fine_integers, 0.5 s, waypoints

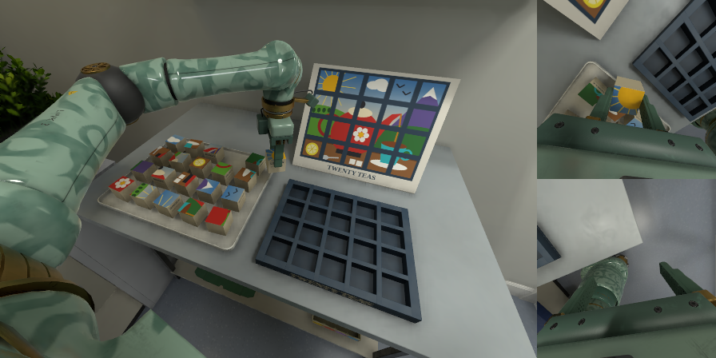R 350 -291 79, 0 0 -100, 0 -100 0, 110. L 568 236 112, 0 0 -100, -77 -64 0, 45. Base. Head 30 45. Camera 192 41 450, 61 35 -71, 50 -87 0
34963,-29112,7935,31410,10,-24,11000,56792,23645,11204,-28445,13277,64,4453,0,0,0,5253,7853

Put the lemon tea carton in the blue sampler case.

34982,-29131,7916,31418,10,-14,11000,55947,15722,10331,-24142,20128,28,4008,3,-4,0,5245,7855
